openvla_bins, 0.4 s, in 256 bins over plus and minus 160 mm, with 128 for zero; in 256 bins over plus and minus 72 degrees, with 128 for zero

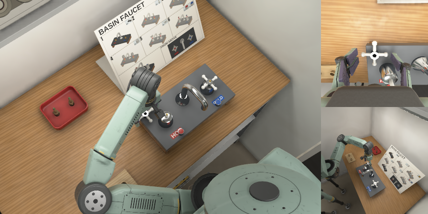R -53 20 1321, -5 38 92, 77 -58 28, 86. Base. Camera 1328, 5 -38 -92

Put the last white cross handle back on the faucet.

128 131 135 128 128 128 182 128 128 128
